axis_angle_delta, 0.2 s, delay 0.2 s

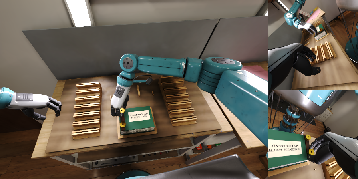R 404 -15 889, 1 -1 -100, -70 71 -1, 17, tips 14 30 124, 24 63 125, 6 62 125. L 413 264 944, 0 0 -100, -26 96 0, 33, tips 15 -23 124, 24 -71 125, 7 -70 126. Base. Head -12 52. Camera 133 -15 1383, 60 -13 -79, -20 -98 0

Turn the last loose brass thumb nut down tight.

right position: -0.1 -0.1 -0.1; rotation: 0.01 -0.01 -1.00 46.5; gripper: 0.3; thumb: 0.2 1.1 -0.3; index: -0.1 -0.6 -0.2; middle: 0.0 -0.6 -0.2
left position: 0.0 0.0 0.0; rotation: 1.00 0.01 -0.04 0.1; gripper: 3.3; thumb: 0.0 0.1 0.0; index: 0.0 0.0 0.0; middle: 0.0 0.0 0.0
base: 0.0 0.0 0.0
head: -0.1 0.0
